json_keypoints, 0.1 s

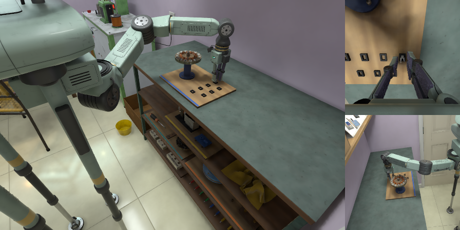R 806 -58 46, 0 0 -100, 100 -6 0, 22. Base. Camera 103 -601 545, 45 59 -67, 80 -60 0
{"arm": {"points": [806.4, -57.5, 165.7, 785.1, -56.3, 45.8, 827.0, -58.8, 45.7]}, "base": [0.0, 0.0, 0.000]}

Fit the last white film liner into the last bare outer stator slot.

{"arm": {"points": [806.1, -57.0, 162.9, 784.7, -55.9, 43.0, 826.6, -58.3, 42.9]}, "base": [-0.1, 0.0, 0.000]}
